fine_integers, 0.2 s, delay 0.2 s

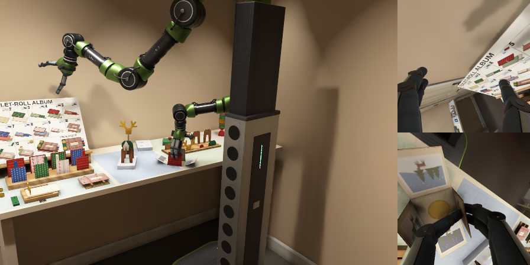R 302 95 57, -15 37 -92, -44 80 40, 0, tips 0 -10 144, 12 4 145, -12 7 146. L 709 564 450, 74 40 -54, -47 -26 -84, 126, tips 0 75 145, 12 -74 147, -12 -74 147. Base. Camera -943 1130 641, 69 -67 -27, -69 -73 4
30157,9500,5720,7373,-29262,-6239,0,0,-959,14365,1151,444,14503,-1151,718,14562,70908,56429,44985,-18968,11259,-6199,12610,0,7519,14543,1152,-7409,14653,-1152,-7409,14653,0,0,0

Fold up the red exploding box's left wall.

31575,6862,4037,7313,-29281,-6351,0,0,-539,14165,1152,34,14307,-1151,348,14351,70937,56490,44960,-18975,11257,-6199,12610,0,7519,14543,1152,-7410,14652,-1151,-7410,14652,2,6,1
